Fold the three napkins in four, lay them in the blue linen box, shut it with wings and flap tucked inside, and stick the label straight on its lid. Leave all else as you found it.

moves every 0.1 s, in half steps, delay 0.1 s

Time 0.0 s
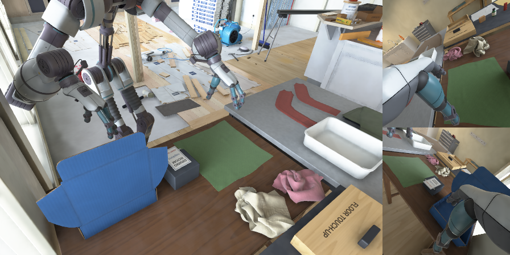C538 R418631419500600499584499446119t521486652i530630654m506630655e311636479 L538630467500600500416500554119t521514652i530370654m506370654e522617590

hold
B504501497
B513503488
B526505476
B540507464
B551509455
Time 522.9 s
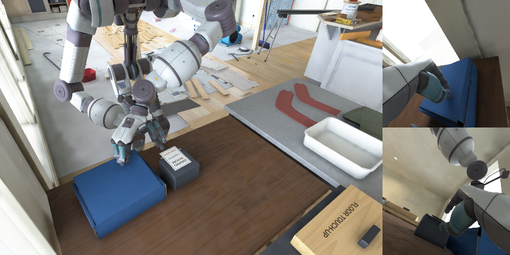C538 R474661430560528425517404478017t522532653i523584655m509555593e336657530 L443652396494598480528521594000t522453653i525430655m508446593e532555502

L500514500e498512500
L500514500t499502500e498512500
L500516500e498514500
L500514500e498514500
L500512500e498512500
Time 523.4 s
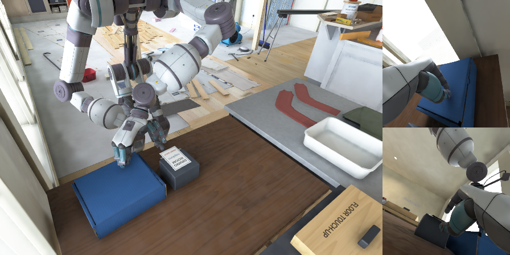C538 R473661430560528425517404478017t522532653i523584655m509555593e336657530 L443655396494598480528521594000t521454653i525430655m508446593e531558502

L500514500e498512500
L500514500e498512500
L500514500e498512500
L500514500e498512500
L500516500e498512500
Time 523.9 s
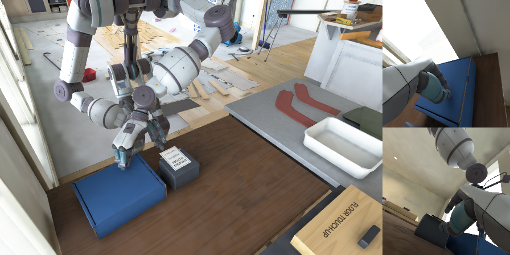C538 R473661430560528425517404478017t522532653i523584655m509555593e336657530 L443658396494598480528521594000t521454653i525430655m508446593e531561502

L500500500
Lt500503501
hold
Lt500501500
hold
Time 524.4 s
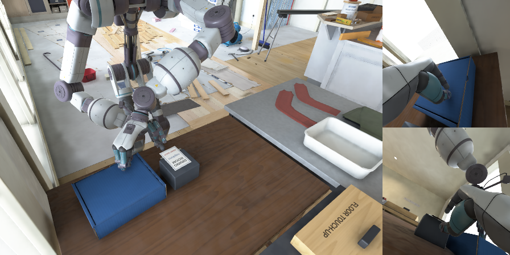C538 R474661430560528425517404478017t522532653i523584655m509555593e336658530 L443659396494598480528521594000t521455653i525430655m508446593e531561501

hold
Rt500501500 L500500498t501500500
R503502495t500504500i500497500 L500492498
R507504489t500505500i500496500 L500484498
R509506486t500501500i500499500 L500476500t500499500
R509506486t500504499i500497499m500500499 L502476500
R509506488t500501500i500499500m500499500 L500476500
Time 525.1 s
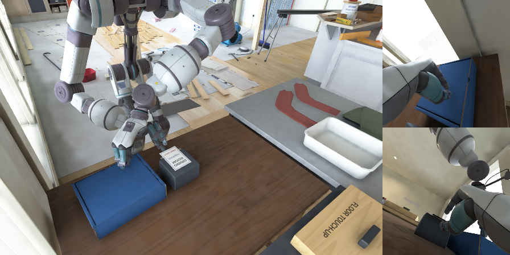C538 R475662428560528425517404478012t522535653i523581655m509555593e338658529 L443655396494598479528521593000t522455653i525430655m508446593e531559502

R508504490 L500476500
R508504492t500504499i500497499m500500498 L500476500500502500500
R506500491t500508498i501492498m500499496 L500474498498504500500
R506500493t499500500i500501500m500501500 L503474497498504502500
R506500493t500501500i500500501m500500501 L504474493498506502500e505478503
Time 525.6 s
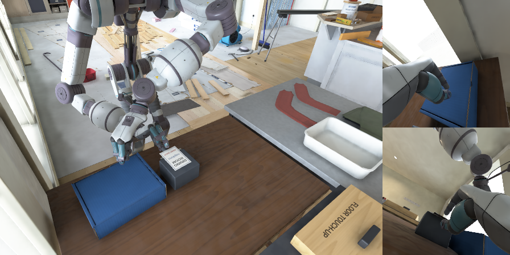C538 R477663425560528425517404478003t522542652i524575653m509554590e340658526 L443649396494597479530522593000t522454653i525430655m508446593e533555502

R506502493t499495501i499504501m500501503 L507476489496506501500e504478501
R506500491t500497501i500501501 L505474487496506501500
R504502493 L507476485496506501500
R504498493 L509472479495508503500
R503502495 L512476476495508503500
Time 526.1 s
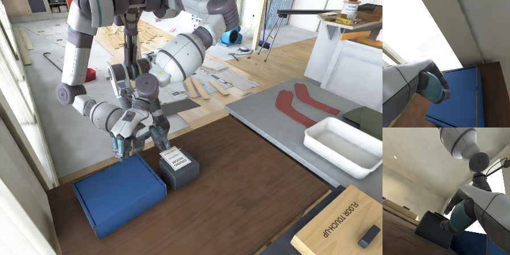C538 R478663423560528425517404478010t521537653i523579655m509555593e341659525 L444642393491597476534526590000t522454653i525430655m508446593e534550502

R506502493 L510476474495506503500
L510476472496506501500
R503500495 L512480472496506501500
R503500497 L512484472498506502500
L515484471498506502500
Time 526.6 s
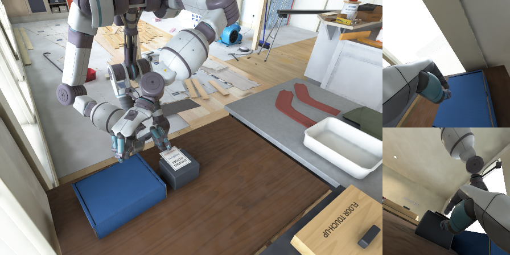C538 R479663422560528425517404478010t521537653i524579655m509555593e342659523 L447637386488595473539530587000t522454653i525430655m508446593e533545502

R502500498 L513484470496504501500
L512488472496504501500e493500496
L510492472498504502500e493506496
L512488472498504502500e491500496
R500500500 L512494474498504502500e485496493
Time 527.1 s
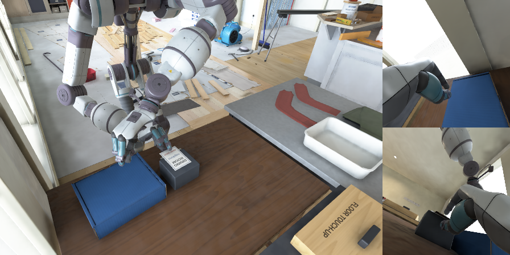C538 R479663422560528425517404478010t521537653i524579655m509555593e343659523 L450633379486595471542532585000t522454653i525430655m508446593e530542500

R502500500 L512492474496504501500e483490492
L506496483e487492493
Le497498497
hold
L502498500
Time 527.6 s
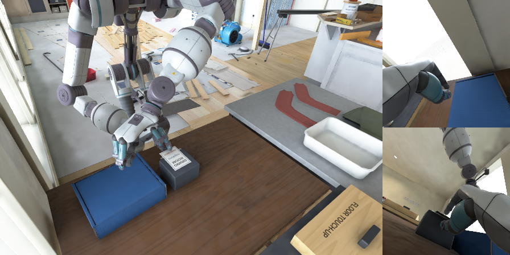C538 R480663422560528425517404478010t521537653i524579655m509555593e343659523 L451633374484594470544534583000t522454653i525430655m508446593e526541498

hold
hold
Rt500503500i500498500
Rt500506500i500494500
Rt500506500
Rt500506500i501494500
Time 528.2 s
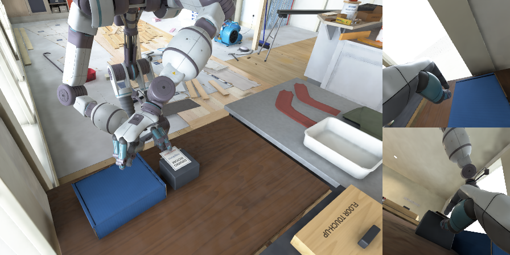C538 R480663422560528425517404478004t521541654i524576655m509555593e343659523 L451632374485594470544534583000t522454653i525430655m508446593e527541499

Rt500505500i501494500
Rt500505500i501494500
Rt500505500i501494500
Rt500505500i500499500
Rt500502499i500496498m500500499
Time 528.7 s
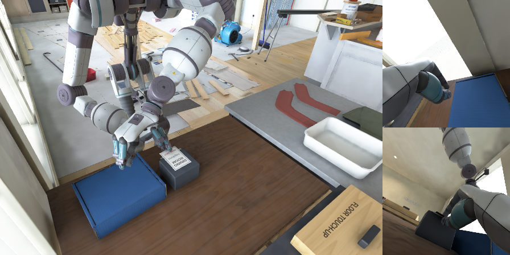C538 R480663422560528425517404478000t521548654i525569656m509555593e343659523 L451632375485594470544534583000t522454653i525430655m508446593e527541499

Rt500504498i501492497m500500497
Rt501508496i502487495m500499496
Rt501509497i502487496m500500496
Rt501509497m500500496
Rm500500496
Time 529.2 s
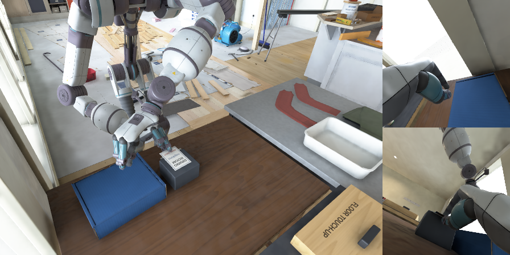C538 R480663422560528425517404478000t522550652i525568655m509554589e343659523 L451632374485594470544534583000t522454653i525430655m508446593e527541499

Rm500500496
Rm500500496
Rm500500496
hold
Rm500500496
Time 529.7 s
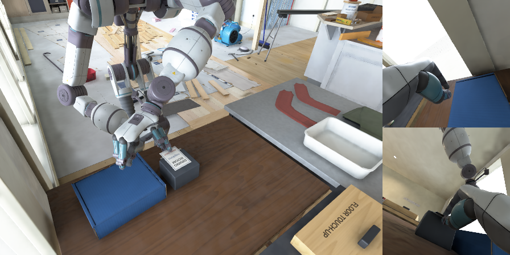C538 R480663422560528425517404478000t522550652i525568655m509555582e343659523 L451632375485594470544534583000t522454653i525430655m508446593e527541499

hold
hold
R500500500m500501499
R500498500
R498496502
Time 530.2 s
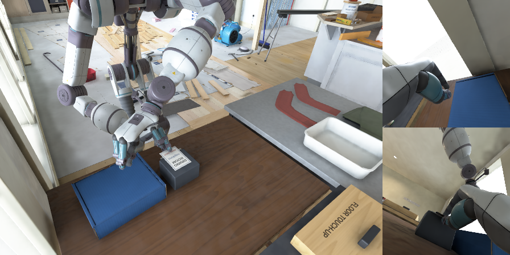C538 R480663422560528425517404478000t522550652i525568655m509555579e343659523 L451632375485594470544534583000t522454653i525430655m508446593e527541499

R498494502
R498494502
R498494502
R498494502
R497494503
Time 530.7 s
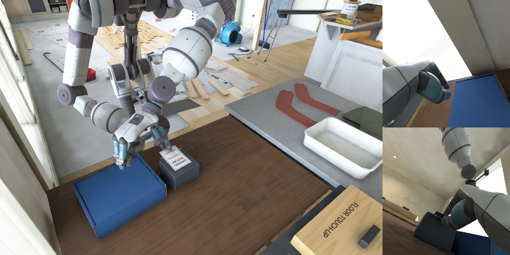C538 R480661421560528425517404478000t522550652i525567655m509556579e343659523 L451632374484594470544534583000t522454653i525430655m508446593e527541499

R497492503
R497492503e500500508
R500502500e500500498
hold
hold
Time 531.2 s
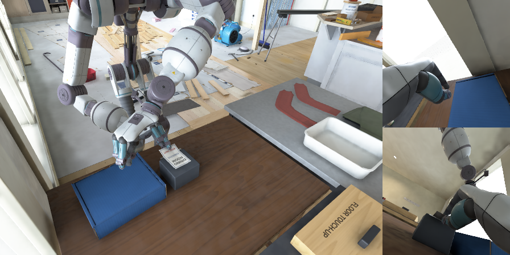C538 R479660422560528425517404478000t522551652i525567655m509556579e343659524 L451632375485594470544534583000t522454653i525430655m508446593e526540499

hold
hold
hold
R500500502
R500496502
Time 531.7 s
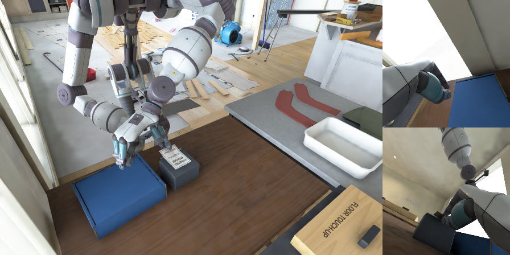C538 R479660422560528425517404478000t522551652i525567655m509556579e343659523 L451632375485594470544534583000t522454653i525430655m508446593e527541499

R500490502
R500488500
R500488500
R500488500
R500488500
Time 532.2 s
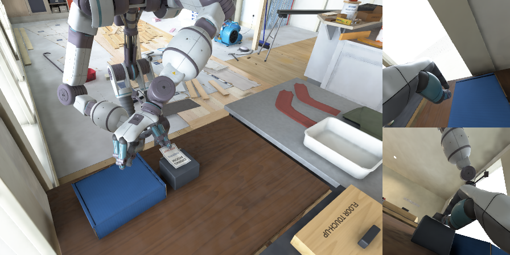C538 R479658422560528425517404478000t522551652i525566655m509556579e343659524 L451632375485594470544534583000t522454653i525430655m508446593e527541499

R498488500
R498488500498500500500
R500488500
R500488500
R500488500
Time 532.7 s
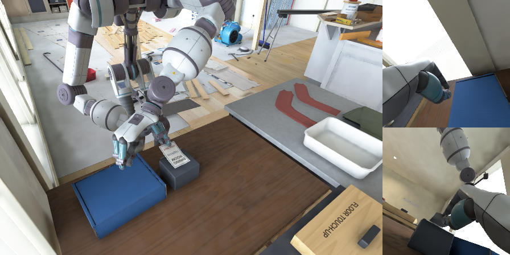C538 R479655422560527425517404479000t522551652i525566655m509556579e343659525 L451632374485594470544534583000t522454653i525430655m508446593e527541499

R500488500
R500490500
R500490500
R500490500
R500488500
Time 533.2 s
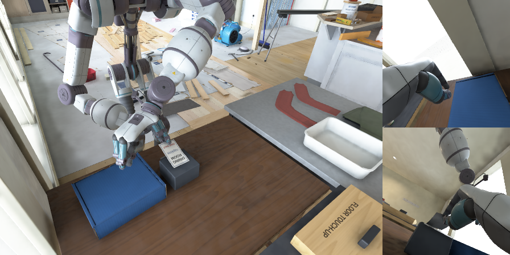C538 R479652422560527424517404479000t522551652i525566655m509556579e343660525 L451632374485594470544534583000t522454653i525430655m508446593e527541499

R500488500
R500488500
R500488500e506504512
R500488500
R500488502
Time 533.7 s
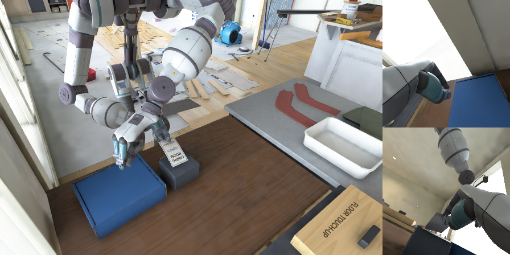C538 R479649422560527424517404479000t522551652i525566655m509556579e343660527 L451632374485594470544534583000t522454653i525430655m508446593e527541499

R500488502
R500490500
R500490500
R500490500
R500490500
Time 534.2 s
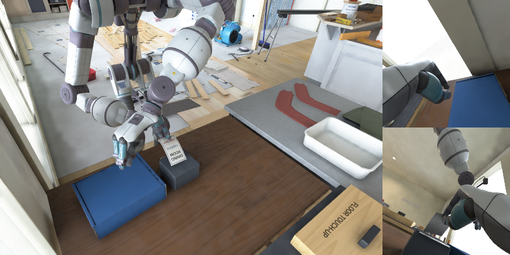C538 R479646422560527424517404479000t522551652i525566655m509556579e344661528 L451632374485594470544534583000t522454653i525430655m508446593e527541499

hold
hold
hold
R491494494502500498500
R485488486
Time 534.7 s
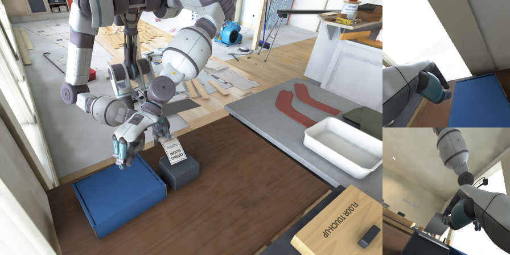C538 R479646422560527425517404478000t522551652i525566655m509556579e345661529 L451632374485594470544534583000t522454653i525430655m508446593e527541499

R480484481504502499500
R480486479505502497500
R478488481505502497500
R476486478503502497500e500502508
R476486478505502497500e505504513
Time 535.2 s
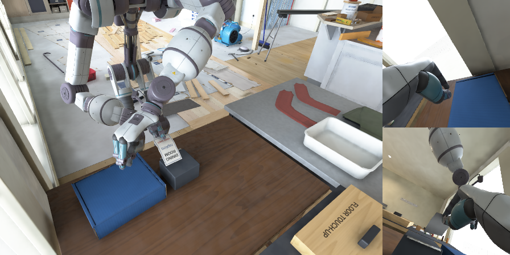C538 R474642417559529425515404475000t522551652i525566655m509556579e344661529 L451632374485594470544534583000t522454653i525430655m508446593e527541499

R477486476505504497500
R475488476505504497500
R473492475505504497500
R473496473505502497500
R472496471505502497500
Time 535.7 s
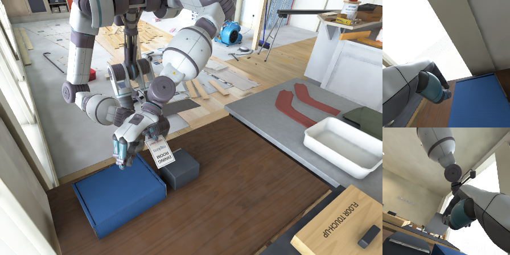C538 R467639412558530425511405470000t522551652i525566655m509556579e344661532 L451632375484594470544534583000t522454653i525430655m508446593e527541499

R470500471503502497500
R468500470503502497500e481490485
R466502468e481490485
R468500468502502498500e483490486
R468502468502502498500e480488481
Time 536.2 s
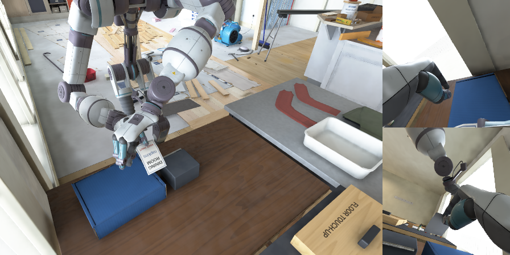C538 R460639404559531425509406468000t522551652i525566655m509556579e340659528 L451632374485594470544534583000t522454653i525430655m508446593e527541499

R467502466e480488481
R467504466502500498500e480488481
R468502468504502499500e479488483
R468500470e479488483
R467502472502502498500e479486485
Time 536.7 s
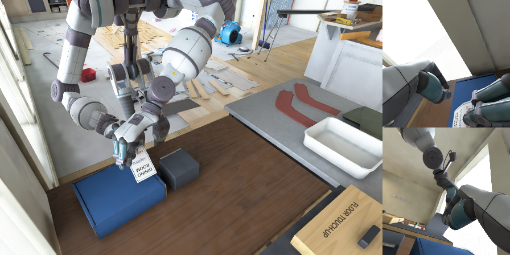C538 R451639396558532425507406465000t522551652i525566655m509556579e335656523 L451632374485594470544534583000t522454653i525430655m508446593e527541499

R469504475
R471504475502502498500
R470504477
R472504479
R472504479
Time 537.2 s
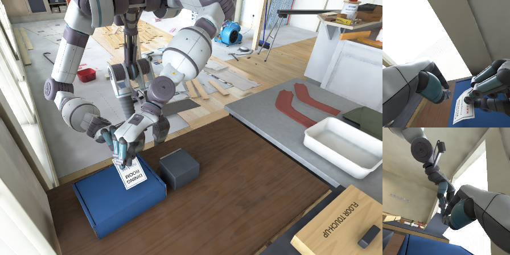C538 R444640390558532425506407464000t522551652i525566655m509556579e329652519 L451633375484594470544534583000t522454653i525430655m508446593e527541499

R473510482
R475512482
R477512485
R477512483
R479510485e486488489
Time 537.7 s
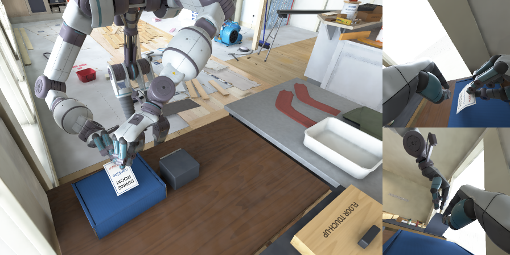C538 R437643385558533425506407464000t522551652i525566655m509556579e322647514 L451632374485594470544534583000t522454653i525430655m508446593e527541499

R486506491
R495504497
hold
hold
hold
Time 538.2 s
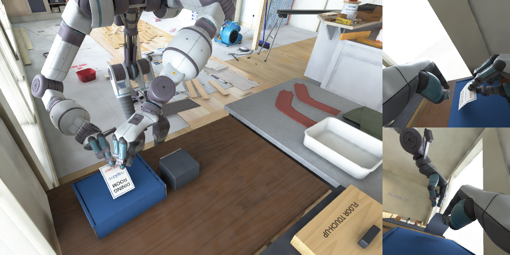C538 R435644384558532425506407464000t522551652i525566655m509556579e320645513 L451632374485594470544534583000t522454653i525430655m508446593e527541499

R500502500500500498500 L498500498
R500504500 L497502495502496498500
R500506500502500498500 L497502493505494497500e483492492
R500506500 L497504493507494497500e481492492
R500508500 L497504493507494497500
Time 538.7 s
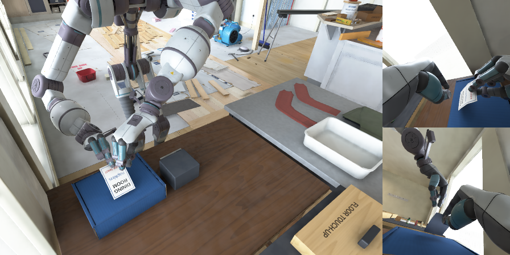C538 R435645384558533426505407463000t522551652i525566655m509556579e320645512 L451633374486595471542532585000t522454653i525430655m508446593e525540498

R500508500500500498500 L495506495507494497500e483498492
R500506500 L495504493505492497500
R500506500 L497504493507492497500e489506493
R500506500502500500500 L497506495507494497500
R500506500 L495506495505496497500e491510496
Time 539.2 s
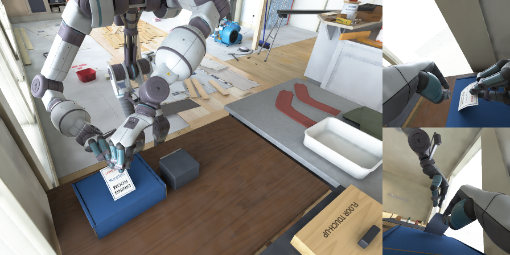C538 R435646384558532426504407463000t522551652i525566655m509556579e320645512 L450634372490597476537526589000t522454653i525430655m508446593e521540496

R500504500504500501500 L495508497
R500506500 L497508497e506528501
R500506502503500503500 L498508498e508528502
R500504502505500505500 L497510497e508530502
R500504502 L497510497e506528501
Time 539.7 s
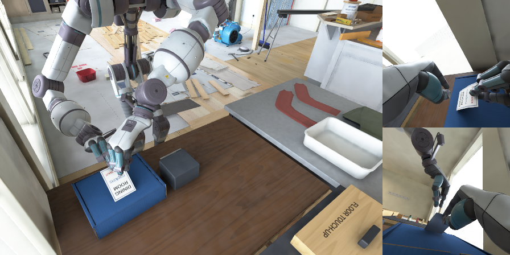C538 R435648384558535427505408460000t522551652i525566655m509556579e321645513 L449636372491597477536524590000t522454653i525430655m508446593e521544496

R498502502505500503500 L495510497e504528501
R498504502505500503500 L497510497e504528501
R500504502505500503500 L496514499e502530500
R500504502503500503500 L497512497e503530503
R500502502503500503500 L497512497e502528502
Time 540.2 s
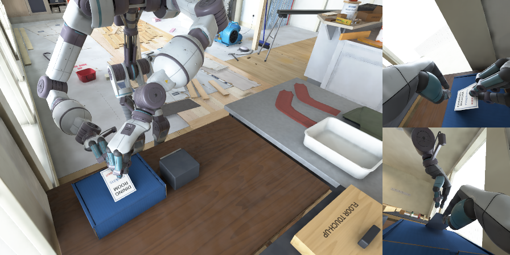C538 R435649384557540428508411456000t522551652i525566655m509556579e323648517 L448639371491597477537524590000t522454653i525430655m508446593e522551496

R498506502505500505500 L498514498e502530502
R498504502505500505500 L498510498e502528502
R500504502505500503500 L498512498e502528502
R500504502503500503500e511510513 L496514499e502528502
R500504502503500503500e498500502 L496514499e502530502
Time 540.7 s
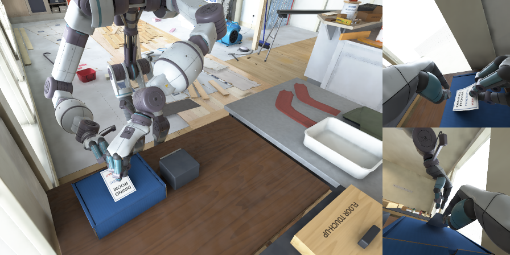C538 R434650385555545430511413452000t522551652i525566655m509556579e327652522 L447642370491597477536524590000t522454653i525430655m508446593e522558496

R498502500503500503500e487492493 L498510498e501528504
R498504502505500503500e482488488 L498512498e499528504
R500504502505500503500e475482482 L498512498e499528504
R500504502503500503500e470476477 L498510500e499528504
R500504500503500503500e471476475 L498514500e499530504
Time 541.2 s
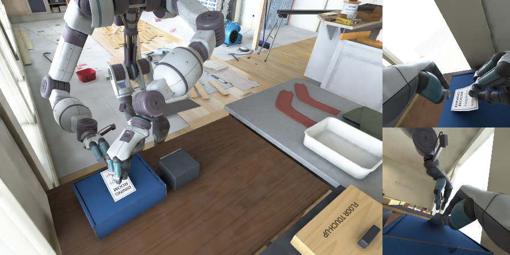C538 R434651385554549432513415449000t522551652i525566655m509556579e325650520 L447645370491597477537524590000t522454653i525430655m508446593e522565497

R498502500503500503500e473476475 L498510500e499526504
R500504500503500503500e475476476 L496512499e497528503
R500504502503500505500t502508497i502489496e475476476 L496508499e499526504
R500502500503500505500e479478477 L498510500e497528503
R498504502505500503500 L500512500e499528506
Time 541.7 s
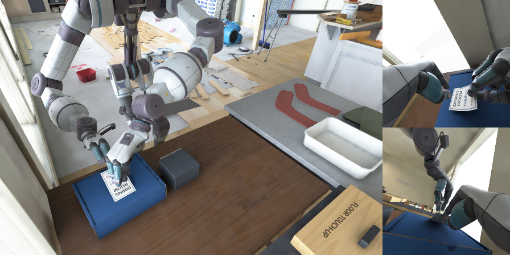C538 R434652385553553433515417447000t522551652i525566655m509556579e318644515 L446647370491597477537524590000t522454653i525430655m508446593e522571498

L500508500500498500500e497526505
R500504502503500503500 L498510500e497526505
R500504500503500503500 L498510502e497526505
R500500500503500503500 L498510500e497526505
R500500500503498503500 L498508500e497524505
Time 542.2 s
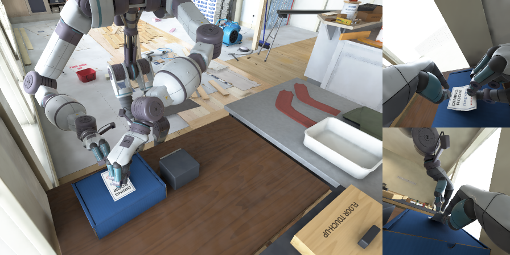C538 R433653385551556435517419444000t522551652i525566655m509556579e314639510 L446650370491597477536524590000t522454653i525430655m508446593e521578500

L500508500e497522503
R500502500 Le499514504
hold
R500500500
hold
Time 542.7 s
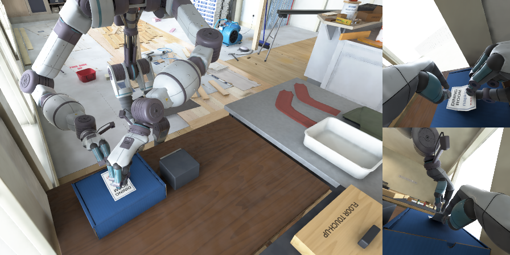C538 R434654386551557436518420443000t522551652i525566655m509556579e312637508 L446651370491597477536524590000t522454653i525430655m508446593e521582501

hold
L498504500
L498506498e495514503
L500508498e493524505
L500510498e492528506
L500512498e493520505
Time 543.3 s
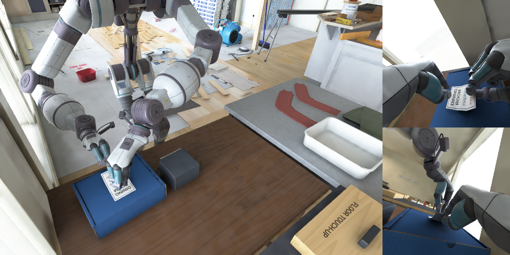C538 R433654386551557436518420443000t522551652i525566655m509556579e312637508 L446652370491597477536524590000t522454653i525430655m508446593e520585501

L498514498e492514500
L498516498
L498516498
L500514498
L500512498
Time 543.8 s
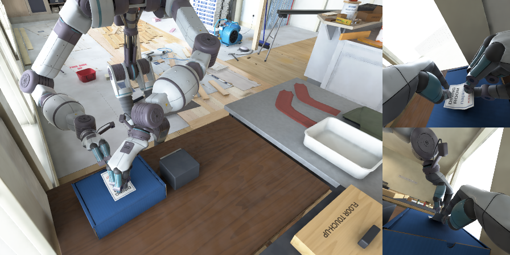C538 R433654386551557436518420443000t522551652i525566655m509556579e312637508 L446655369491597477536524590000t522454653i525430655m508446593e518588502

L500512498
L500510498
hold
hold
hold
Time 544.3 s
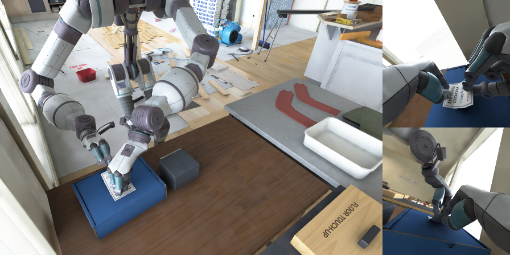C538 R434653386551557436518420443000t522551652i525566655m509556579e312637508 L446657369491597477536524590000t522454653i525430655m508446593e517589501

hold
L500504500
L500506500
L500508498
hold
